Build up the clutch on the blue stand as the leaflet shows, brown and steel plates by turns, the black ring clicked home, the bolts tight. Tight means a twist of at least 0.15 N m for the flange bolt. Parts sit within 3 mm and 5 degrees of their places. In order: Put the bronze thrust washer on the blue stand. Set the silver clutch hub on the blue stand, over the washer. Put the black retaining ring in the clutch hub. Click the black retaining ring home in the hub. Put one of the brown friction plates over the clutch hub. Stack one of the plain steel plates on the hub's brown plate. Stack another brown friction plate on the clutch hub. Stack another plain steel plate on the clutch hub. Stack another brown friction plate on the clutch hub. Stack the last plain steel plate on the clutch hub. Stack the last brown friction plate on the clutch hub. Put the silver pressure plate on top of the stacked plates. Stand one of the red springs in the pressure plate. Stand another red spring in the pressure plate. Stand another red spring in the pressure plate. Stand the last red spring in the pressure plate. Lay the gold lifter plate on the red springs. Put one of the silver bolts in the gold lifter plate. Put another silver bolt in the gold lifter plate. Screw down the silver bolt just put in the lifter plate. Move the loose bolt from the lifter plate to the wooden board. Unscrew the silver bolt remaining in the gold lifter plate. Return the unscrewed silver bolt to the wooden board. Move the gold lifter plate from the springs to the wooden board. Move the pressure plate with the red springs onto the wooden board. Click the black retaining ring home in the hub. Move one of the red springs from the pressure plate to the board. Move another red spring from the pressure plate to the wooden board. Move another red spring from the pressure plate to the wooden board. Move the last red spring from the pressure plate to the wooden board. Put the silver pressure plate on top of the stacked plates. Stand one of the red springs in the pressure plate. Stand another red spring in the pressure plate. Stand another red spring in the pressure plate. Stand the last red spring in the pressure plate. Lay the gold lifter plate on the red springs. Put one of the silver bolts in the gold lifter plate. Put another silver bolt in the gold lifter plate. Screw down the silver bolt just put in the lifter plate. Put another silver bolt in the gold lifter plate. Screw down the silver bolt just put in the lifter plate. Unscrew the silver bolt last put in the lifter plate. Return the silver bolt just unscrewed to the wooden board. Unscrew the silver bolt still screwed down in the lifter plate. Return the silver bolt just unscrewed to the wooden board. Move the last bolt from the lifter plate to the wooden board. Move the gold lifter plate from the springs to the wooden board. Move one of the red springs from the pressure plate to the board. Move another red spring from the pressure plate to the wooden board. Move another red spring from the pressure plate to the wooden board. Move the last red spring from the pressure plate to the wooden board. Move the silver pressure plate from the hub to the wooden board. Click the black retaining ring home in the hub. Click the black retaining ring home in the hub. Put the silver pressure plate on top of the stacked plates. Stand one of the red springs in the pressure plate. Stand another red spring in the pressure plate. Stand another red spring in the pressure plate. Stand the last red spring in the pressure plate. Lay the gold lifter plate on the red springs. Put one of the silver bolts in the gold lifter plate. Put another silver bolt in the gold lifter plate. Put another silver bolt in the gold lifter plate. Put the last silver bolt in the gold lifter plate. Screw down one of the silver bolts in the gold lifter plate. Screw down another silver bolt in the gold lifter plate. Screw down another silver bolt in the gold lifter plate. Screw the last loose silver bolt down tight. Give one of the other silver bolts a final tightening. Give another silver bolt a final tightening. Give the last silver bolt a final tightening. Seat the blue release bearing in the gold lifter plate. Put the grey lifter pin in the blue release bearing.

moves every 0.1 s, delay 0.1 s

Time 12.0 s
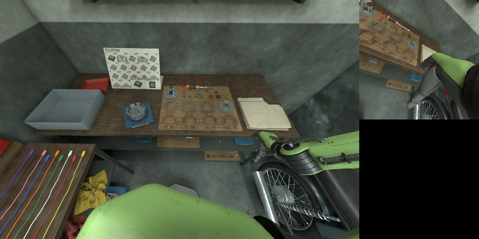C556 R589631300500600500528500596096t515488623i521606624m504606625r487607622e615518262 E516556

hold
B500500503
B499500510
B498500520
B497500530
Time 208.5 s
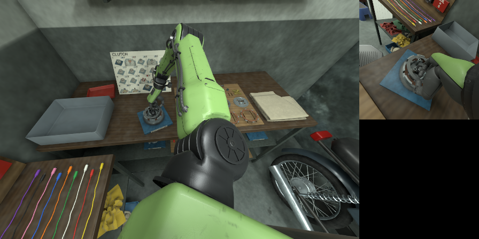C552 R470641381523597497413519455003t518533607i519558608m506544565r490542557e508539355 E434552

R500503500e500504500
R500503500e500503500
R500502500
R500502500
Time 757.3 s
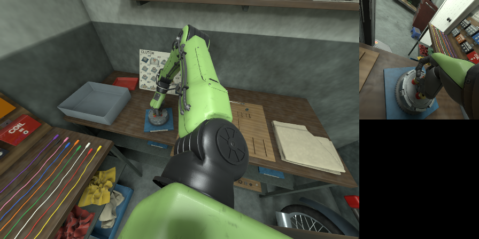C552 R473642373501600504442504418000t510539604i526555608m507544570r490541562e513540355 E434552

Rt506496500i495505500
Rt509497500i491504500
Rt508498500
Rt505501500i496498500
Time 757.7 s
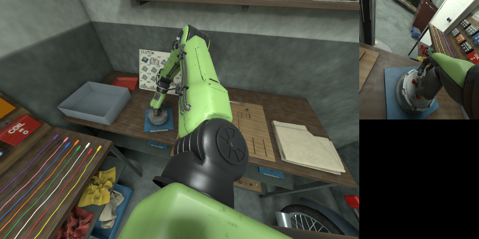C552 R473643373501600504442504418004t515534605i520561608m507544570r490541562e513540355 E434552

Rt502505499i500493499
Rt501509498i502490498
Rt499508498i502491497
hold
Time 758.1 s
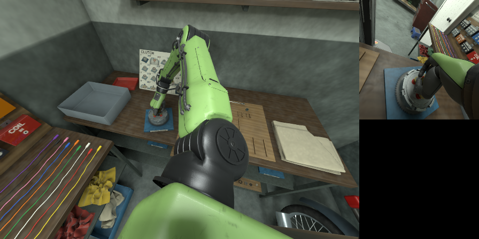C552 R473642373500600504442504418000t519536606i519557608m507544570r490541562e513540355 E434552

Rt498507497
Rt498507496i501492496
Rt497508496
Ri502491496
Rt498509496
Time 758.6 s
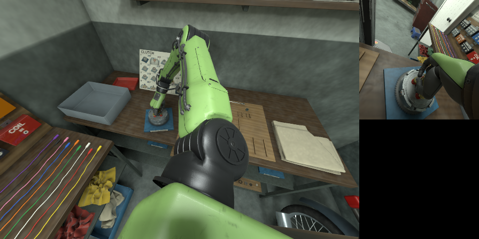C552 R473642373501600504442504418000t515536606i521557609m507544570r490541562e513540355 E434552

hold
Rt500509496i499492495
Rt497501499i501499499
Rt496499499i503501499
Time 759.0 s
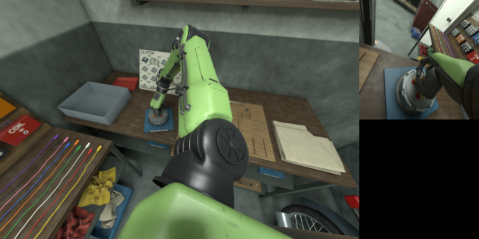C552 R473642373501600504442504418000t512538606i525554608m507544570r490541562e513540355 E434552

Rt496498499i503503500
Rt499497500i501504500
Rt503497500i496505500
Rt507497500i492504500
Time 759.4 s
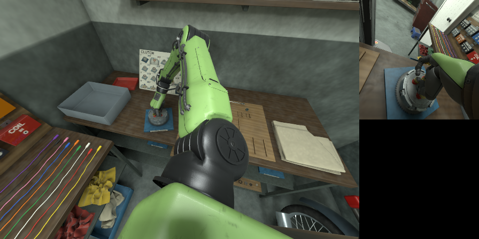C552 R473643373500600504442504418000t509536605i527558608m507544570r490541562e513540355 E434552

Rt509497500i491503500
Rt507500500i495499500
Rt503503499i498495499
Rt501508498i501491498
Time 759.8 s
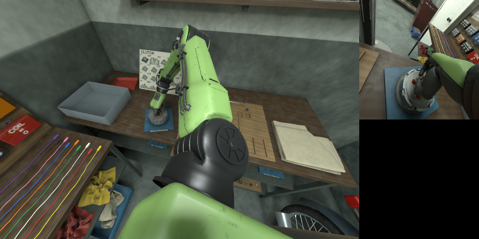C552 R473643373501600504442504418004t518534605i518560608m507544570r490541562e513540355 E434552

Rt500508497i501490497
Rt499507498
Rt498507497
Rt498508497i502492496
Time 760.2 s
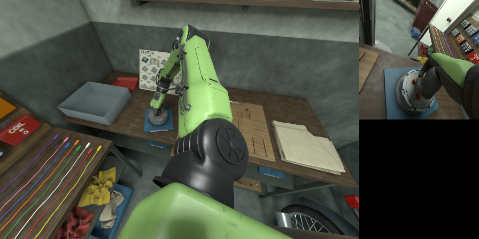C552 R473642373500600504442504418000t518536606i518557608m507544570r490541562e513540355 E434552

Rt498508496
Rt498509496i503491496
Rt498509496
Ri502491496
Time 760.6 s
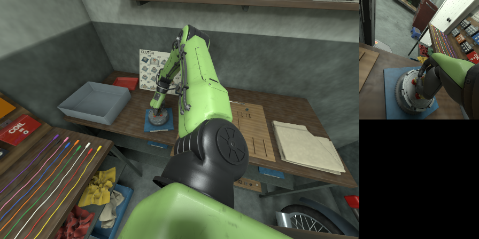C552 R473642373500600504442504418000t515536606i521556608m507544570r490541562e513540355 E434552

Rt500509496
Rt501509496i499492496
Rt496500499i502500500
Rt495498499i503503500
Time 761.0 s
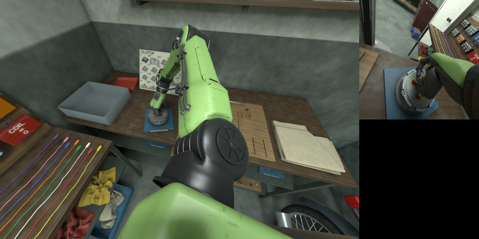C552 R473642373500600504442504418000t512537606i525554608m507544570r490541562e513540355 E434552

Rt497498499
Rt502497500i499505500
Rt507497500i494504500
Rt509497500i491504500
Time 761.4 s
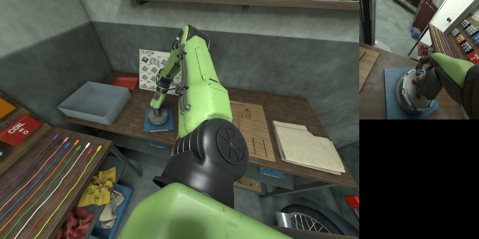C552 R473643373501600504442504418001t510535605i526558608m507544570r490541562e513540355 E434552

Rt507499500i493501500
Rt504502499i497497499
Rt501506499i500492498
Rt501508498i502490497
